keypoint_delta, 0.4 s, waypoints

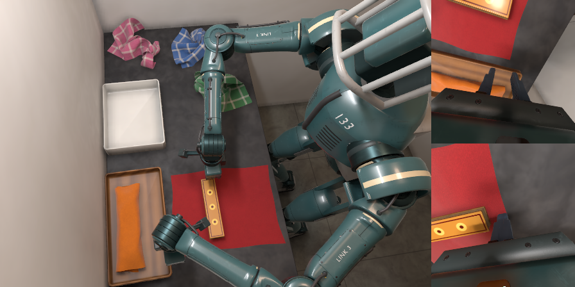R 43 1050 380, 0 100 0, -16 0 99, 0. L -57 959 126, 0 100 -1, 20 -1 -98, 35. Camera 1063, 5 91 42, 100 -6 0

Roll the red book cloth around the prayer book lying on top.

R496505529499500498497500506 L501501500
